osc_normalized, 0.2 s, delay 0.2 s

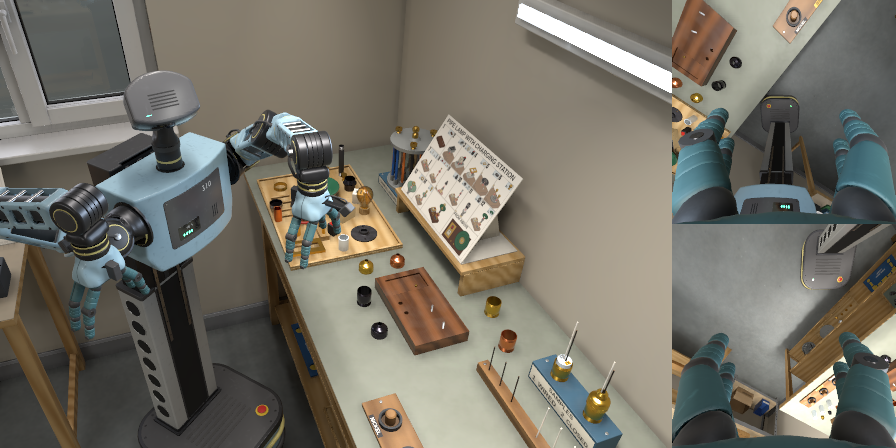R 271 -391 424, 0 0 -100, 0 100 0, 112, tips 19 -66 131, 19 66 131, -19 66 131, -19 -66 131. L 498 -46 436, 0 0 -100, 0 -100 0, 112, tips 19 66 131, 19 -66 131, -19 -66 131, -19 66 131. Base. Camera 1020 -824 1175, -41 69 -59, 86 52 0

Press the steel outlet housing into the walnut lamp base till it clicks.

[0.001, -0.004, -0.002, 0.000, 0.000, 0.000, -1.00, 0.000, 0.000, 0.000, 0.000, 0.000, 0.000, 0.000, 0.000, 0.000, 0.000, 0.000, 0.000, -0.040, 0.091, -0.044, 0.002, 0.003, 0.084, -0.67, 0.000, -0.075, 0.000, 0.000, 0.075, 0.000, 0.000, 0.075, 0.000, 0.000, -0.075, 0.000, -0.001, 0.001, -0.003]
